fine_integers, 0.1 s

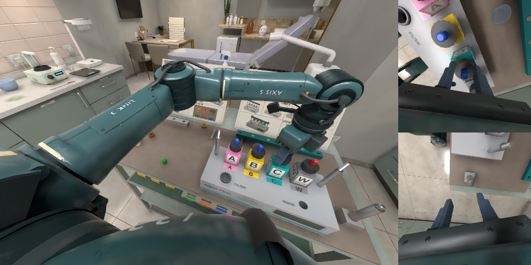R 350 -353 225, 0 0 -100, 94 33 0, 49. L 416 -119 158, 0 0 -100, 77 -64 0, 36. Base. Camera 107 30 478, 68 26 -68, 36 -93 0
35009,-35260,22520,18116,25631,42,4923,41608,-11930,15785,28440,13253,-18,3639,0,0,0

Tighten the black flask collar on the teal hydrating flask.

35020,-35258,22555,18114,25630,42,4923,41620,-11945,15792,30906,5441,-33,2651,-3,-16,-2
